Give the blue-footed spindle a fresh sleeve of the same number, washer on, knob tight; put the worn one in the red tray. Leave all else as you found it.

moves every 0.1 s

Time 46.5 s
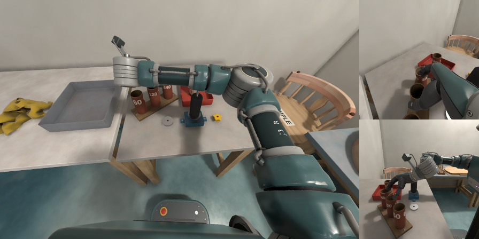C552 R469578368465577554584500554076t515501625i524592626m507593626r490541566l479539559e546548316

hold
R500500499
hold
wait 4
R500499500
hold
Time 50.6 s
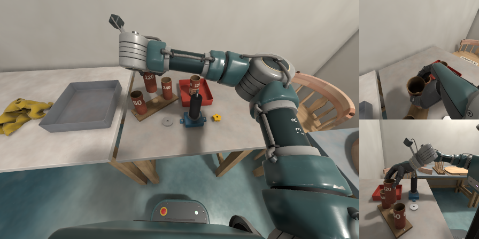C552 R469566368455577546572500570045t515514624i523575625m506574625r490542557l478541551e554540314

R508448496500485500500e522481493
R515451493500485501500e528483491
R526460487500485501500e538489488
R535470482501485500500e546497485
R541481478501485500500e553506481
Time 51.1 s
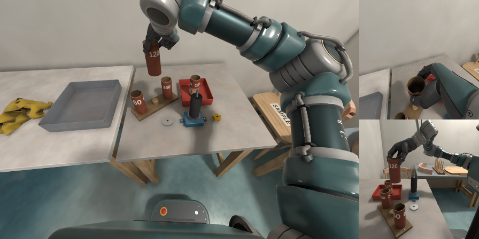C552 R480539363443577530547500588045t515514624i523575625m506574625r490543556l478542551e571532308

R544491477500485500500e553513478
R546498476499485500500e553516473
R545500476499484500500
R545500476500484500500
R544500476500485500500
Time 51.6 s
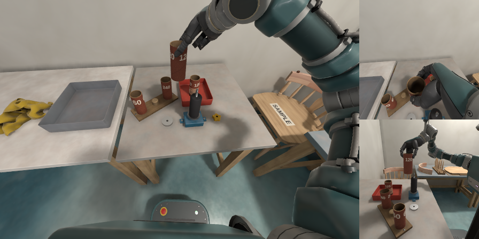C552 R505537349437576513520500598045t515514624i523575625m506574625r490543556l478542551e599540293

R540503479500485500500t501530493
R533508483499487500500
R519517489499492500500
R507525494
R500526498
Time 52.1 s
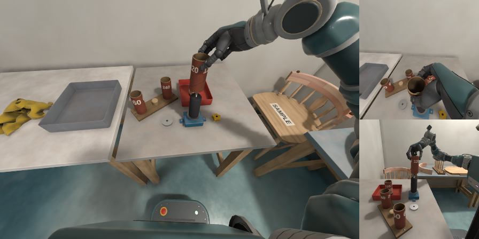C552 R519544341435576501502500600045t514514624i523575625m506574625r490543556l478542551e612549279

R499522499
R499512499
R499504499
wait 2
R499499499
hold
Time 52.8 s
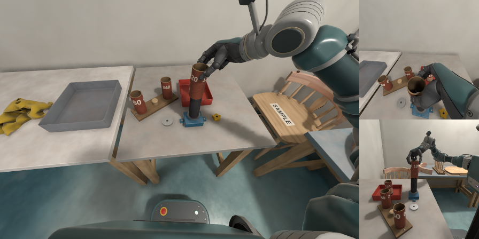C552 R520550341435576501502501600045t514514624i523575625m506574625r490543556l478542551e613552277

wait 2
R499501499501500498500
R498502500501500497500
R498505500501503497500
R499507499501505499500e503498496
R499508497500506500500
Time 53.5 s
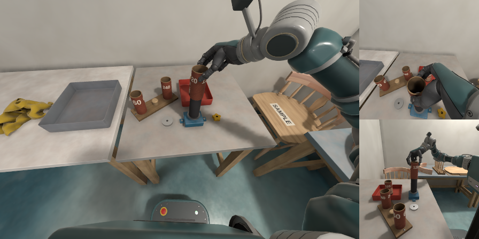C552 R520553342438578504506499600045t514514624i523575625m506574625r490543556l478542551e613551277

R499507497500506500500
R499508498500506500500
R499509499500506499500
R499507499
hold
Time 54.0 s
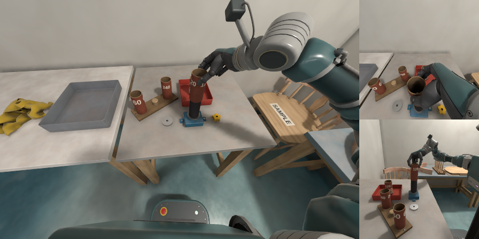C552 R520555342439578511515499599045t515514624i523575625m506574625r490543556l478542551e613552277

hold
R499503499499500500500
hold
hold
R499506499500504499500
R499511498499508499500
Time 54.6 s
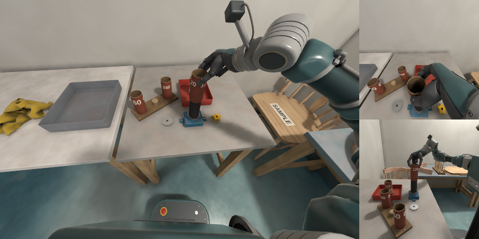C552 R520556342439578512518499598045t515514624i523575625m506574625r490543556l478542551e613552277

R498514497499509499500
R498515498500508500500
R498515498500508500500
R499516497499509499500
R498516497499509499500
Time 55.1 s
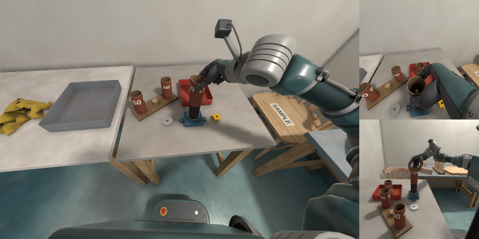C552 R520563342442578522534499594045t515514624i523575625m506574625r490543556l478542551e612553278

R498516498499509499500
R498517498499509499500
R498517498499509500500
R498516498500508500500
R498516498500508499500
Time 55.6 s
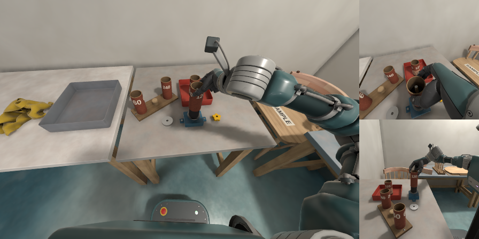C552 R520569341446578531549499587045t515514624i523575625m506574625r490543556l478542551e610556282

R498516498499509499500e493502508
R498516498499509499500
R498516497499509499500
R498516497499509499500
R498517498499509500500
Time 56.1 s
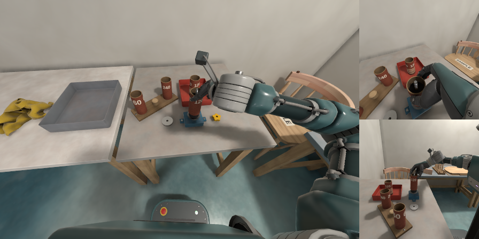C552 R520576341452578540562499578045t516514624i523575625m506574625r490543556l478542551e606558287

R498516498499509500500
R498513497499508499500t499530493m500484495
R498510498500507499500
R498509498500507500500
R499508498499506500500
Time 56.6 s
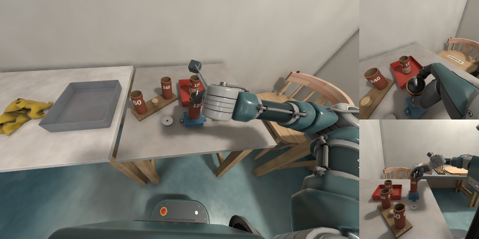C552 R520581341458578547573499568045t515514624i523575625m507574625r490543556l478542551e601561291

R499507498499504499500
hold
hold
hold
hold
R499503499t499515498i499492499m500492498
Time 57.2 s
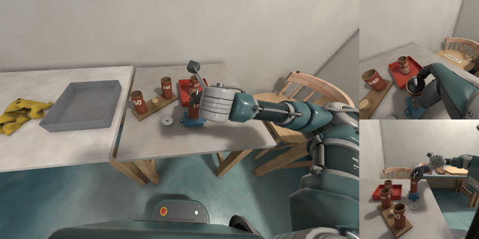C552 R520581341459578548575499566045t515514624i524575625m507574625r490543556l478542551e600562293

R499500499t501500500i500499500m500499500
Rt500499500i500501500m500501500
Rt500499500i500502500m500501500
Rt500499500i500502500m500502500
R498498498t500499500i500503500m500502500
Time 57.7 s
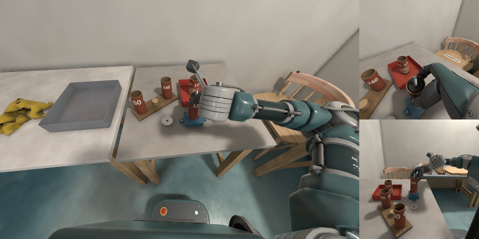C552 R520581341460578547575499566051t515511624i524578626m507577625r490543556l478542551e599562293

R498489499t500494500i500508500m499510500r500500503l500499503
R499478499t500492500i500511500m499512500r500499504e500486502
R499470500499498499500t500494500r500498507l501498506
R499465500499495497500l500499503
R496463500499491495500r500500503l500500503
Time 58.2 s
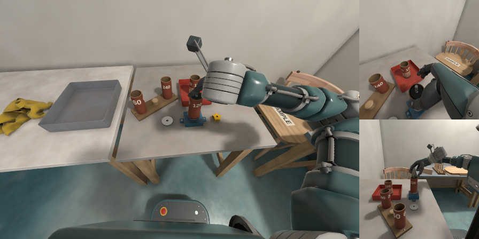C552 R520567341460580544572498570070t515504624i524589626m506589625r490541563l478540556e599554294

R491464500498487492500r500500502l500500502
R479473500498485491500r500500502e488479509
R467484499498485491500e482475513
R460493499498485491500r500500502l501500501e479474514
R459497499498485492500e476483515
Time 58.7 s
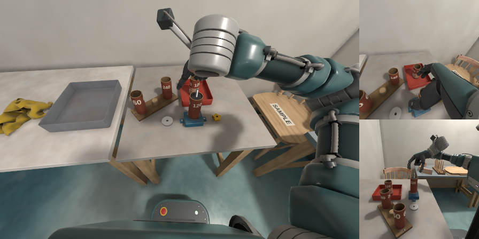C552 R507557340463587531552491585071t515504624i524589626m506589625r490541565l478540558e591541300

R460502499498485492500e474490515
R461507499498485492500t500501500l500499501e473496515
R466515499498485491500
R472524499498485491500
R482532499498485492500
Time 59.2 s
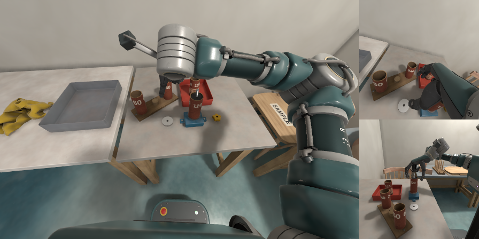C552 R488566340472595516521489597070t515504624i524589626m506589625r490541566l479539560e578540307

R489537499498485492500
R495539499498485492500
R497539499498485492500
R499539499498485491500
R498539500498485491500
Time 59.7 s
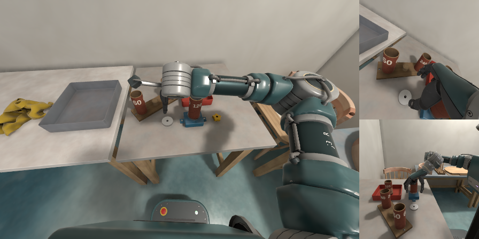C552 R486588340485599506491493599070t515504624i524589626m506589625r490541566l479539560e579550308

R498538500498485492500
R498538499498486492500
R498533499498486491500
R498526499498486492500
R498514499499491495500
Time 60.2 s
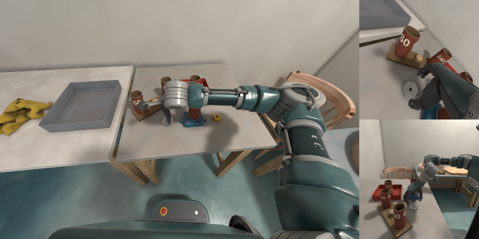C552 R486605340499600500465500594070t515504624i524589626m506589625r490541566l479539560e578557308

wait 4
R499500500
hold
R499500499
hold
hold
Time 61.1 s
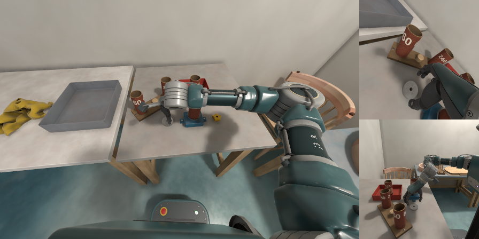C552 R486605340500600500464500593070t515504624i524589626m506589625r490541566l479539560e578557308

R499506498t500503500i499498500m500497500
R499513498t500504500i499499500m500498500
R499518498t500513500i499494500m500494499r500500498l500500498
R500519498t500502500i500500499m500499500r500499500l501500500
R499517498t500498500i500499500e501507499
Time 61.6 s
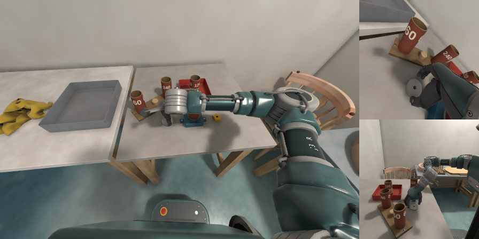C552 R486612339500600500464500593057t515513625i523585625m506585625r490540565l479539559e578562307

R499513499r500500501l500500501
R499507499
hold
hold
Rt500505500i500496500m500495500
hold
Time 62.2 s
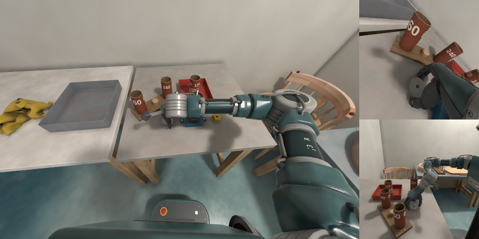C552 R486615340500600501464499593063t515508625i523586626m506586625r490540566l478539560e578563307

hold
Rt500504500i500496500m500495500
Rt500504500i500496500m500495500
Rt500504500i500496500
Rt500504500i500495500m500495500
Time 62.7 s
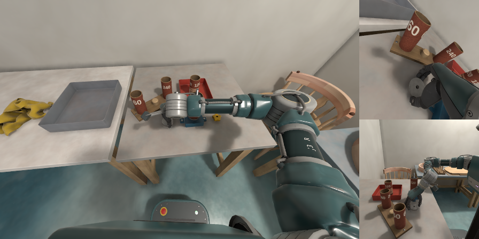C552 R486615340500600500464500593054t515512625i523583626m506578625r490540566l478539560e578562307

Rt500504500m500495500
Rt500499500i500495500m500501500
Ri500495500m500501500
Ri500495500
Ri500495500
Ri500494500
hold
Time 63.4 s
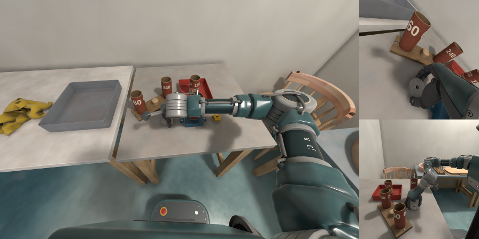C552 R486615340500600501464499593051t515511625i524577626m506578625r490540566l478539560e578563307

Ri500494500
Rt500501500i500494500
Ri500493499
Rt500507500i499496499m500497500r500500499
Rt501514499i499493499m500494499r500500497l501501498
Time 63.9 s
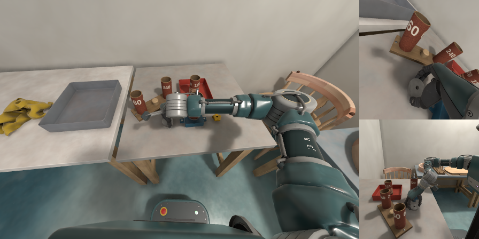C552 R486615340499600501464499593050t515511625i524575626m506578625r490540566l478539560e578563307

Rt501520497i499491498m500492498
R500497499i499490498r500500497l501500497
R499487499t501519497i499488498m500491498r500500497l500500498
R499472499t501518497r500500497l500500498
R499459499r500500497l500500498
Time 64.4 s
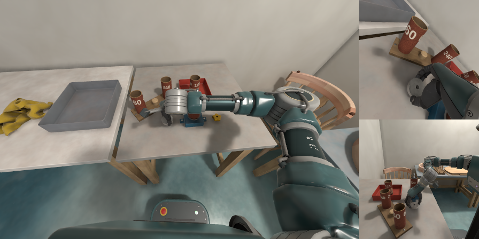C552 R486610339500600500464500593047t515514624i524575626m507576625r490540562l479540556e578560307

R499452499e500472502
R499449499t502519497r500500497l501501498
R499447499
R499447500r500501498l500501498
R500448500e500470498
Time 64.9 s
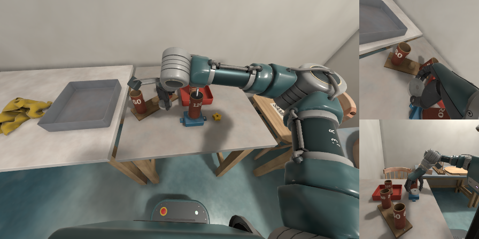C552 R486581339500600500464500593047t515513624i524574626m507576625r491540558l479541553e578544308

R503449500
R512453500r499501499l500501499
R526462501
R539474502
R547488502r500501499l500500499
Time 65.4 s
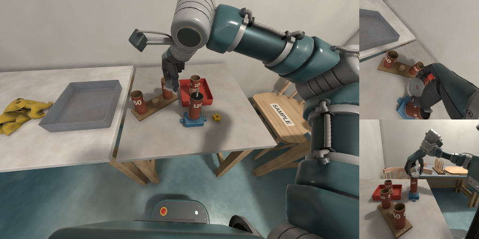C552 R497560340500600500464500593047t515513624i524574626m507576625r490542557l478542552e585535302

R547496502
R542501502e533508476
R532506501e527508479
R521512500
R510512500
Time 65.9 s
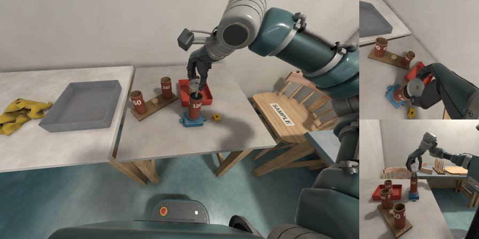C552 R517562341500600500464500593047t515513624i524574626m507576625r490542556l478542551e600540291

R503507500
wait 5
R499499499
hold
hold
hold
hold
R498501500
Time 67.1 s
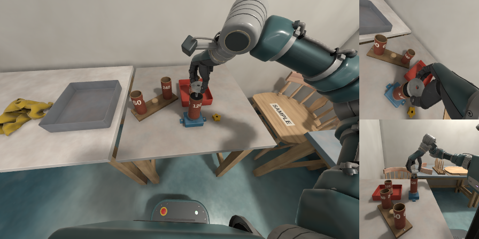C552 R519564341500600500464500593047t515513624i524574626m507576625r490542556l478542551e602541290

R497502501
R497504500
R498505499
R499506499
R499506499
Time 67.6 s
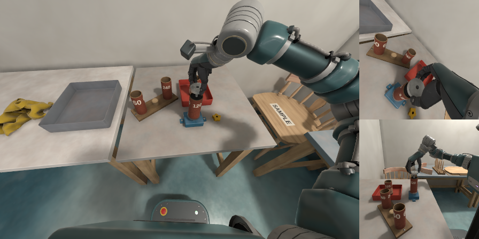C552 R518566342500600500464500593047t515513624i524574626m507576625r490542556l478542551e601542291

hold
hold
hold
R499504499
R499509499
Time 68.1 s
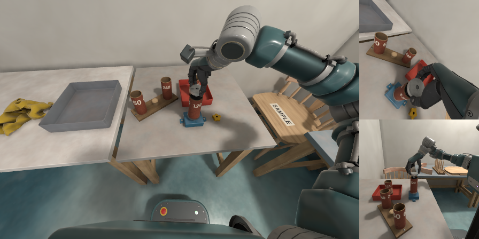C552 R518569342500600500464500593047t515513624i524574626m507576625r490542556l478542551e602543291

R499511499
R499511499
R499511498
R499509498
R499505499
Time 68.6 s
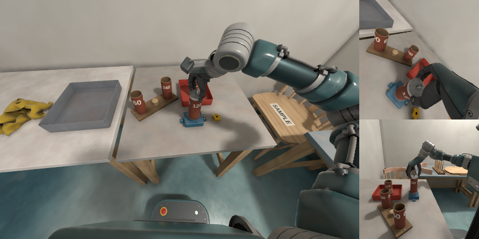C552 R518574342500600500464500593047t515513624i524574626m507576625r490542556l478542551e602546290

Rt503519497r500501500
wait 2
Rt501510499i499494499m499496499
R499500499t499500500i500499500m500500501r500499500
Rt499499500i500501500m500501500
Rt500499500i500502500m500502500
Rt500499500i500502500m500502500
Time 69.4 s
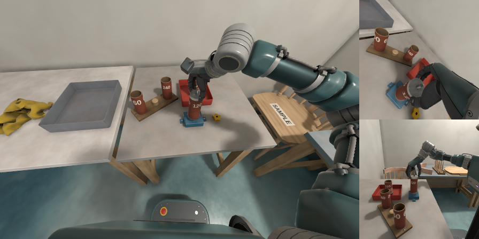C552 R518574342500600500464500593051t515511624i524577626m506578625r490542556l478542551e603546290

R499498498t500498500i500503500m500503500
R499489499t500493500i500510500m500509500r500499503l500499503
R500479499t500492500i500512500m500511500r500499504
R502469499t500495500m500508500r500497504l501498506
R508464500r500499506e502482495
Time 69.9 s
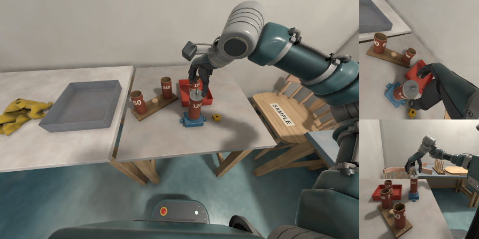C552 R519564342500600500464500593070t515504624i524589626m507589625r490540561l478540556e602543290

R521472501l500500503
R535485501i499500500l500500502
R545496502r500500502l500500502
R547503502
R542517502
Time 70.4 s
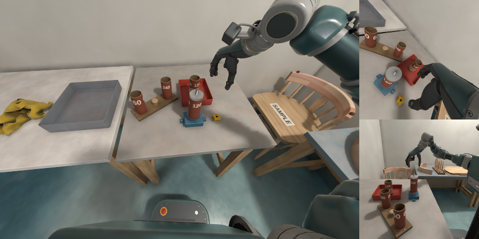C552 R540560343500600500464500593070t515504624i523589626m507589625r490540565l478539559e611542279

R534530502500500500500
R520541500
R508547499
R501550499e507514487
R499550499
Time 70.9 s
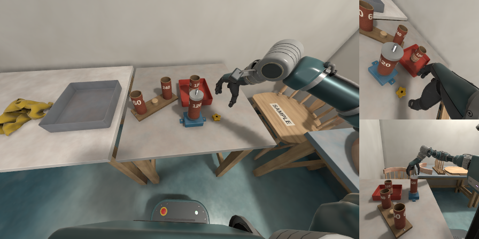C552 R548584344500600500464500593070t515504624i523589626m507589625r490540566l478539559e618551268

R499548498
R499545498
R499536499
R499525499
R499513499
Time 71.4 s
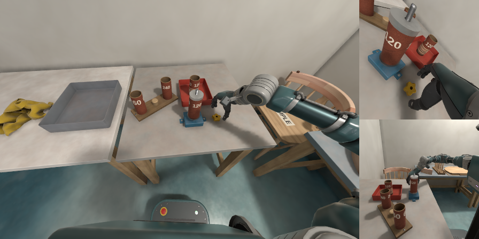C552 R548604343500600500464500593070t515504624i523589626m507589625r490540566l478539559e619558266

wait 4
R499499499
hold
hold
R498508498t500505500i500497500m500495500
R497516498
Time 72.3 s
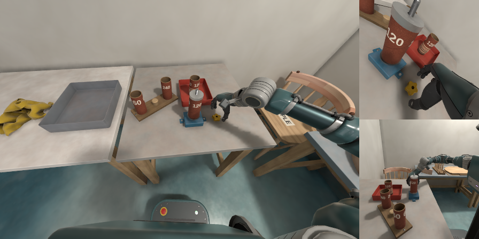C552 R548607343500600500464500593066t515506624i523588626m506587625r490540566l478539559e619559265

R497520498t500505500i500497500m500495500
R498519498t500504500i500497500m500495500
R499511498t500504500i500496500m500495500
R499503499t500504500m500495500
Rt500504500i500496500m500495500
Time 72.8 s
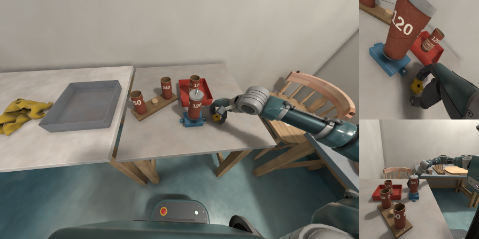C552 R548613343500600500464500593054t515512624i523583626m506579626r490540566l478539559e619561265

Rt500504500i500496500m500495500
Rt500504500i500496500m500495500
Rt499504500i500495500m500495500
Rt499504500i500495500m500495500
Rt500504500i500494500m500494500
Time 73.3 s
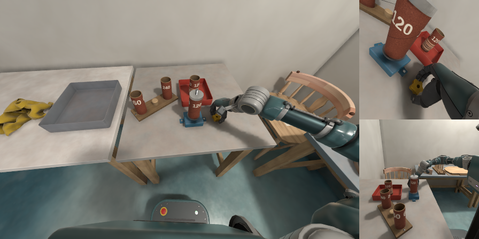C552 R548613343500600500464500593041t515518624i523576626m506571626r490540566l478539559e619561265

Rt500504500i500494500m500494500
Rt500499500i500494500m500500499
Ri500494500
Ri500496500
Rt501511499i500496499m500494499
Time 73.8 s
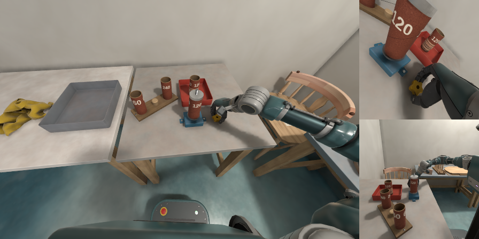C552 R548613343500600500464500593039t515516625i523569626m506571625r490540566l478539559e619561265

Rt502519497i500495498m500491498r500500497l501500497
Rt501513498i500497499m500494499
Rt501513497i499494498m500494498r500500497
Rt501515497i499492498m499493498r500500497l501500498
Rt501516497m499492498l500500498
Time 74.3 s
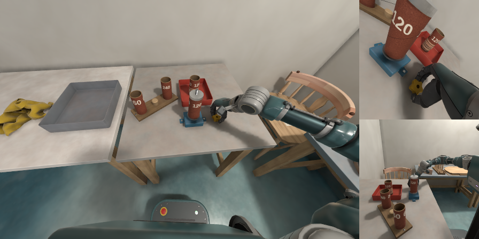C552 R548613343500600500464500593035t515519624i524569625m506569625r490540561l479539555e619561265

Rr500500497l500500498
R499498499t501517497i499492498r500500497l500500498
R499490499m500492497l500501498
R499479500t501518496i499491498r500501498l500501498
R499467500m500491497e501487501
